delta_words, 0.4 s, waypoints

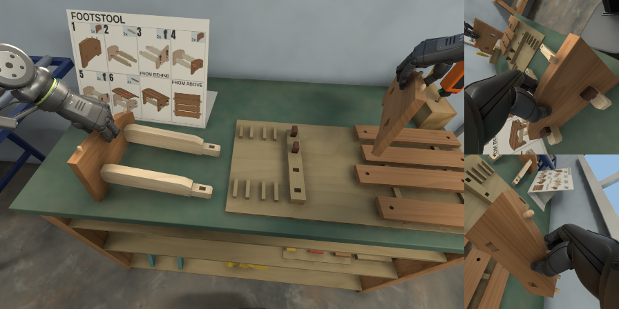R 389 299 433, 11 97 24, -90 0 43, 13, tips 13 23 105, 20 49 106, 5 48 105, -9 36 47, -18 35 43. L -298 391 364, -12 96 27, -98 -16 12, 13, tips 13 -25 104, 19 -50 105, 6 -50 105, -8 -34 52, -18 -33 47. Base. Head -4 51. Camera 1273, 0 79 62, 100 0 0

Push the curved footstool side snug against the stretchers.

R left 31 up 18 near 4 ccw 1 close 13t501521493i498493498m500488494r500499500l500500500 L left 6 down 1 tipright 2 close 12t502481493i498510496m499508496r500500498l500500498 B500500500
